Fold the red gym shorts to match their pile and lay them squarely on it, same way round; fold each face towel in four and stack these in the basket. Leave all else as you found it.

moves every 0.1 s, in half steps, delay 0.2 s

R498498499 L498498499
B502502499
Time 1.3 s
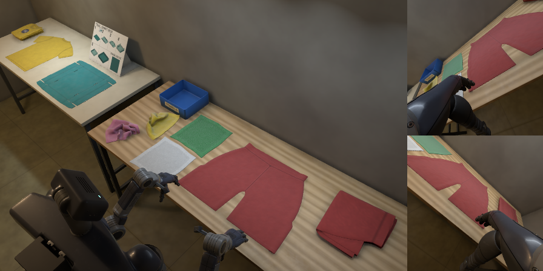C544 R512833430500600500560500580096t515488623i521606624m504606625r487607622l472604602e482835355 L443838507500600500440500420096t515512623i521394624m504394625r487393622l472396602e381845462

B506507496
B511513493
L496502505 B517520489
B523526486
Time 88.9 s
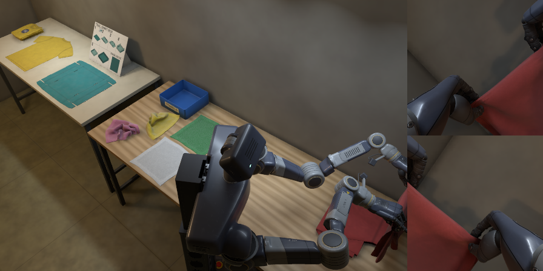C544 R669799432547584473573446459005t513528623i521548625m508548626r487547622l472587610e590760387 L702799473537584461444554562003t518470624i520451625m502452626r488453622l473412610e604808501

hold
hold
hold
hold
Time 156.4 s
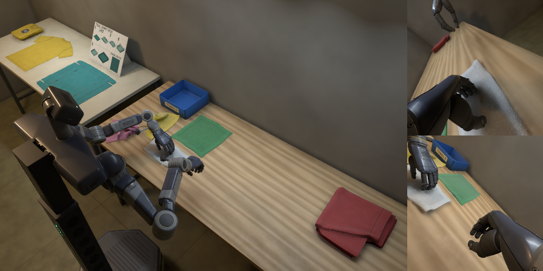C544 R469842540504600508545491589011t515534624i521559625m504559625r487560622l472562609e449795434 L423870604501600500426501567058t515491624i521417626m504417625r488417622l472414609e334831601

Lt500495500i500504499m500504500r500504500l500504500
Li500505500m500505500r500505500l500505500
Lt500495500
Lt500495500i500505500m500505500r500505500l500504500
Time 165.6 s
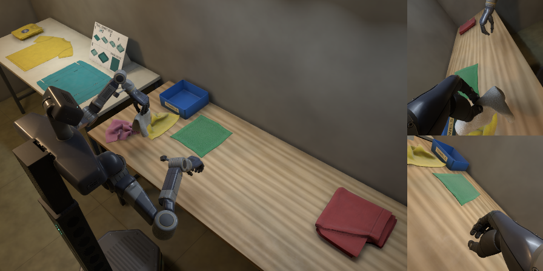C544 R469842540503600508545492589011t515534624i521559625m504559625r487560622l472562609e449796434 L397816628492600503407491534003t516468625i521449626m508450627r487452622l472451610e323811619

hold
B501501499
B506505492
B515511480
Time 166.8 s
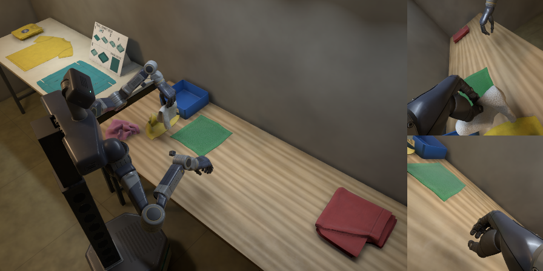C544 R484842539506600506569491572011t515534624i521559625m504559625r487560622l472562609e434796444 L441816645493600505421491560004t517468625i521449626m508450627r487452622l472451610e367811657

B548532437
B544529444
B537525452
B529520462
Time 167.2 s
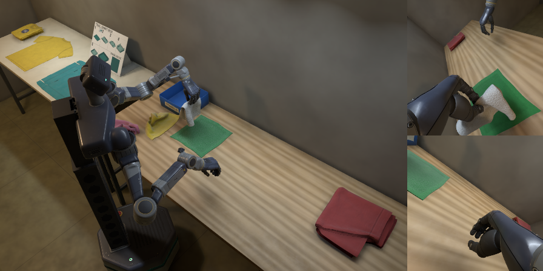C544 R494842537507600505582492557011t515534624i521559625m504559625r487560622l472562609e426796452 L472816649494600506434491574003t518468625i521449626m508450627r487452622l472451610e402811675

B520514473
B511508485
hold
hold
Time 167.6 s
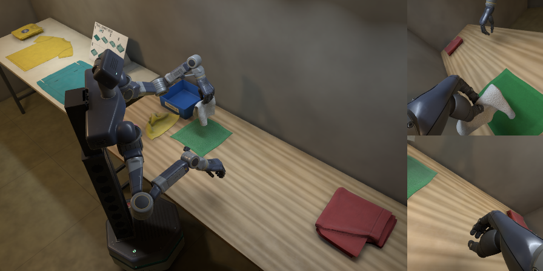C544 R498842535507600504587492549011t515534624i521559625m504559625r487560622l472562609e423796457 L487816648495600507441491580003t518468625i521449626m508450627r487452622l472451610e419811681

hold
hold
hold
hold
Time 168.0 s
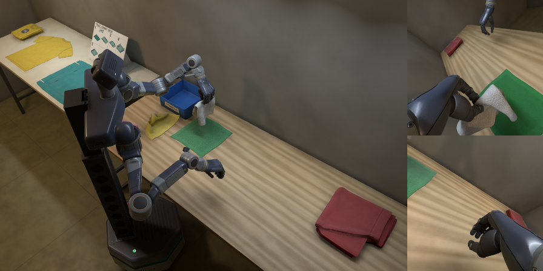C544 R497842534507600505587491549011t515534624i521559625m504559625r487560622l472562609e423796457 L486815647495600507441491580003t518468625i521449626m508450627r487452622l472451610e418811680

hold
hold
hold
hold
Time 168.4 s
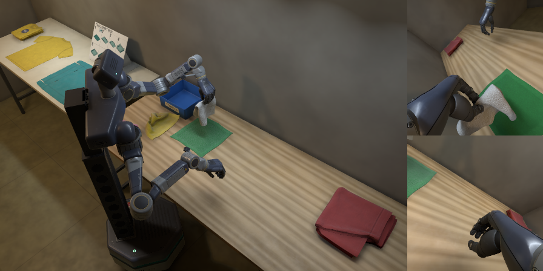C544 R498842534507600505587492549011t515534624i521559625m504559625r487560622l472562609e423796457 L486816648495600507441491580003t518468625i521449626m508450627r487452622l472451610e419811681

hold
hold
hold
hold
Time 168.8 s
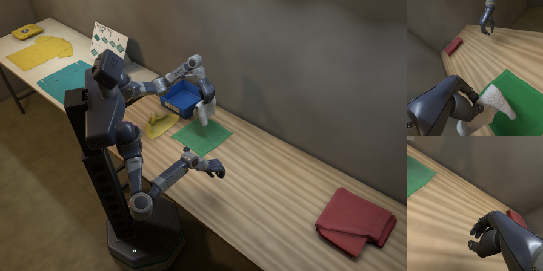C544 R498842534507600505587492549011t515534624i521559625m504559625r487560622l472562609e423796457 L486816648495600507441491580003t518468625i521449626m508450627r487452622l472451610e419811681

hold
hold
hold
hold
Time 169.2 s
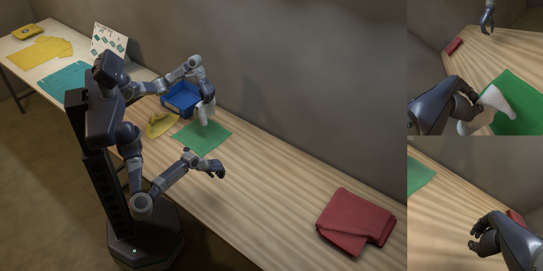C544 R498842534507600505587492549011t515534624i521559625m504559625r487560622l472562609e423796457 L486816648495600507441491580003t518468625i521449626m508450627r487452622l472451610e419811681

hold
hold
L491498509
L487496520502498501500e486490518
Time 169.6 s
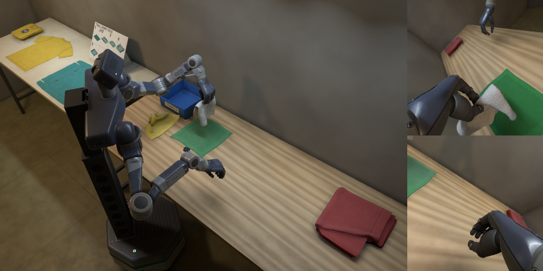C544 R498842534507600505587492549011t515534624i521559625m504559625r487560622l472562609e423796457 L486816648495600507441491580003t518468625i521449626m508450627r487452622l472451610e419811681

L483496528e480484526
L480496530502498501500e479486523
L478496534e477486522
L477496536501498503500e473480527
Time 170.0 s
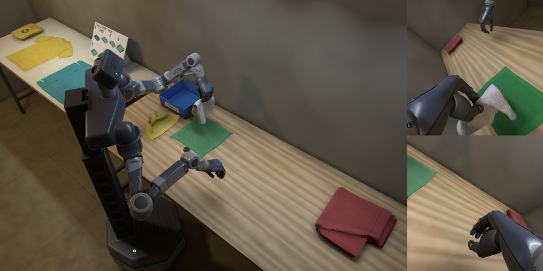C544 R498842534507600505587492549011t515534624i521559625m504559625r487560622l472562609e423796457 L483815653494599508439490579003t518468625i521449626m508450627r487452622l472451610e414808685

L474496539503498503500e467478529
L472496542504498502500e465478528
L473494545502496501500e468484523
L472494549501496503500e466482522
